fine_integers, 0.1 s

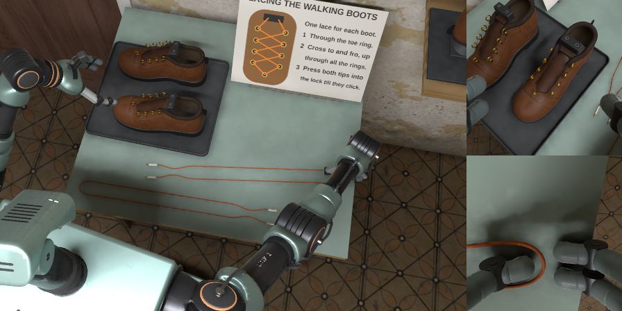R 600 -443 759, 0 0 -100, 27 -96 0, 14, tips 0 -16 129, 12 15 130, -12 15 130. L 520 231 1053, 48 -40 -78, -69 -73 -5, 100, tips 0 59 145, 12 -58 147, -12 -58 147. Base. Camera 41 -279 2144, 34 11 -93, 34 -94 1
60036,-44321,75906,31097,4317,-46,1395,0,-1622,12929,1152,1483,13014,-1152,1483,13014,52000,23141,105296,25841,-10536,9257,9980,0,5888,14547,1151,-5801,14658,-1152,-5802,14658,0,0,0

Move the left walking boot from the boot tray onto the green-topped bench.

60070,-44289,75617,31091,4314,-50,1425,0,-1642,12974,1151,1497,13011,-1151,1497,13011,52025,23103,105288,25848,-10539,9248,9998,0,5931,14550,1152,-5849,14634,-1151,-5850,14633,5,-4,-1
